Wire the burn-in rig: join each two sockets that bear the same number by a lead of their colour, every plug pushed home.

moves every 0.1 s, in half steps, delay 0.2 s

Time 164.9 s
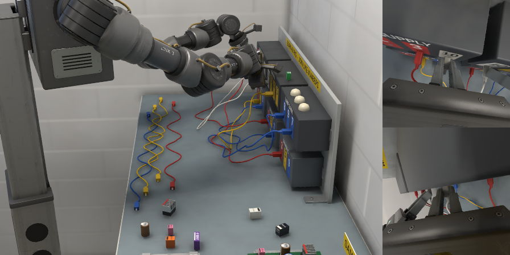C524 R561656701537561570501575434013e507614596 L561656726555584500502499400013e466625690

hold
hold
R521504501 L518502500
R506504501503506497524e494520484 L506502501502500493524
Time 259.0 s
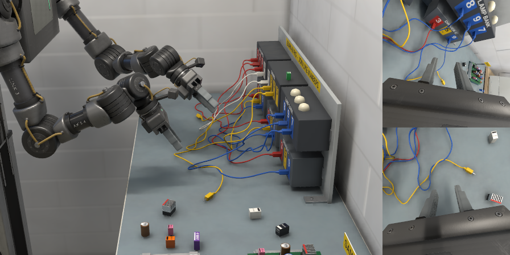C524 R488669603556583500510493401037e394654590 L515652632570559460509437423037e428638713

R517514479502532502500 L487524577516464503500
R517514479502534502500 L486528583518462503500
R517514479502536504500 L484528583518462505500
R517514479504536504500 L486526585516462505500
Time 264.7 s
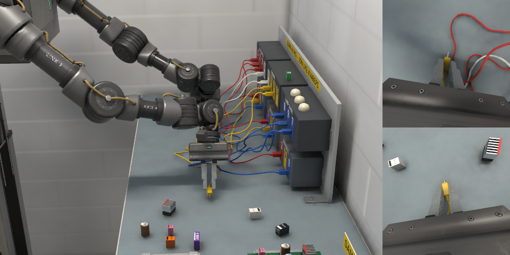C524 R508691581501583444400500498013e436629584 L505691727485580558599514506013e443625716

R498472504498464500500 L504480494506538500500
R500472504498462500500 L504480496506538500500
R500474504498462500500 L504480496504538500500
R500474504498464500500 L504480496504538500500
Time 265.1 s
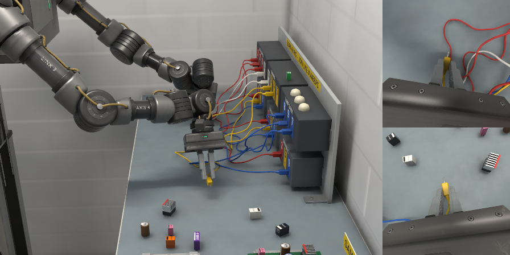C524 R508684582514582444403500476013e431632576 L505685726500579562598513484013e439629727

R498474504498464500500 L504480496504538498500
R498472506500462500500 L504480496504536498500
R498472504500462500500 L504480496504536498500
R500474504498464498500 L504480496504538498500
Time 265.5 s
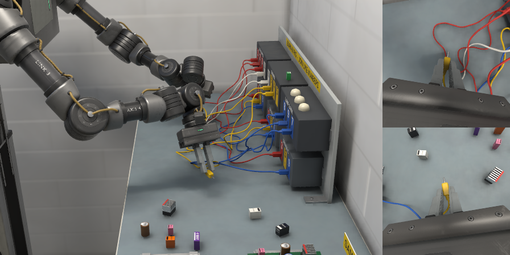C524 R508679583528581449412500452013e427634569 L506681725517577562590513459013e437630737

R500474502498464498500 L504480496504538498500
R500474504498464498500 L504480496504536498500
R498476504500468500500 L504482496504532498500
R498482504500476500500 L504486496502524498500
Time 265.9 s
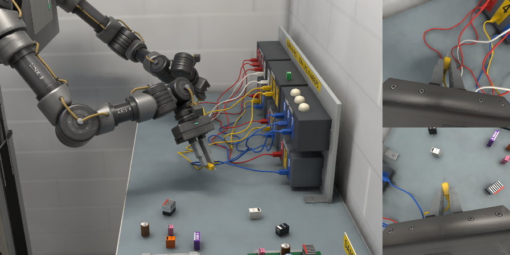C524 R508673584541581457428500431013e421636564 L507677724534575557577514437013e435629747

R500490502500486500500 L502492498500514498500
hold
hold
R500500500
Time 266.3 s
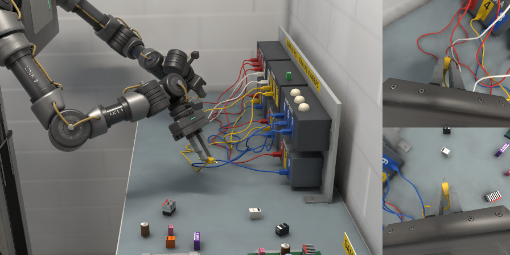C524 R508670585547580463439500421013e419637563 L507675724543573552566513427013e433629751

hold
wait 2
R498500500
hold
R498500500
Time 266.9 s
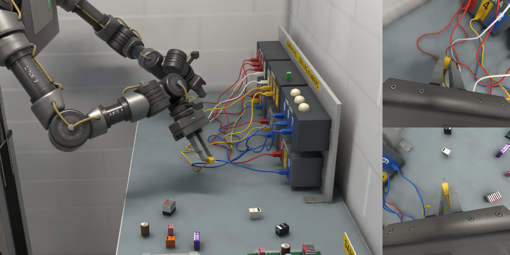C524 R508670585547580463439500421013e419637563 L507675724543573552567513427013e433629751

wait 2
B504500499
B517500496
B533500492
B545499487
B550499484
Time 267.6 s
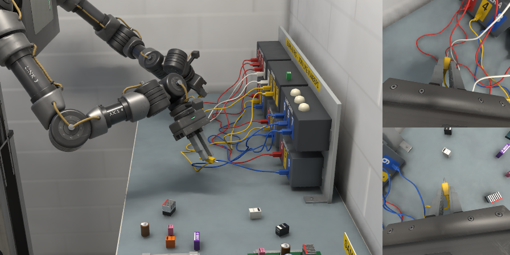C524 R510669585548580463439500421013e425637563 L510674724544573552567513426013e440629751

B545499487
B531499492
B514500496
hold
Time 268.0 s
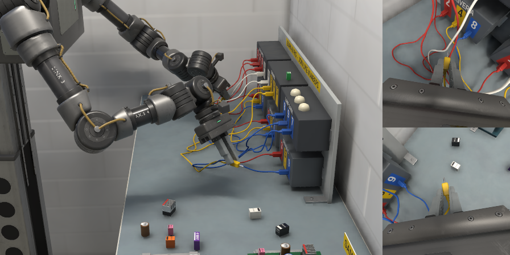C524 R529672578545581462436499423013e439637560 L534676717544574551564514424013e461629747

hold
hold
hold
hold
